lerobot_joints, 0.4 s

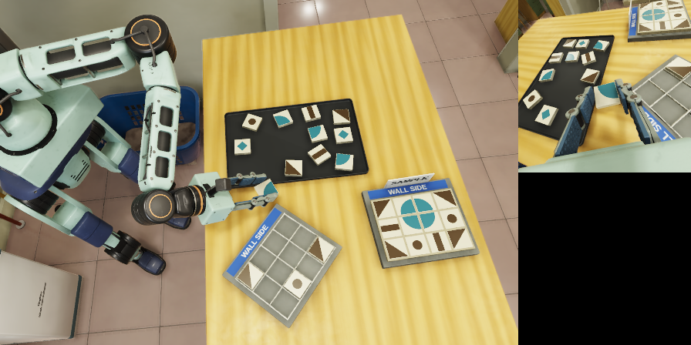R joints -48 90 -76 114 142 105 61, 594 126 90, 47 64 -60, 80 -59 0, 44. Torso joints 422. Base. Camera 794 -154 880, -26 36 -90, 90 43 -9
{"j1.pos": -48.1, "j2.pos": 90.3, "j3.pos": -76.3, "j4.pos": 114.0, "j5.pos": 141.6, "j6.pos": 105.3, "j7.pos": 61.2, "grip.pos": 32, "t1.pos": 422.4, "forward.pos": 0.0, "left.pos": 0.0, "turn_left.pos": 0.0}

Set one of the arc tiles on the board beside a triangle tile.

{"j1.pos": -21.6, "j2.pos": 85.5, "j3.pos": -68.7, "j4.pos": 87.6, "j5.pos": 122.1, "j6.pos": 106.9, "j7.pos": 45.9, "grip.pos": 26, "t1.pos": 436.5, "forward.pos": 0.0, "left.pos": 0.0, "turn_left.pos": 0.0}
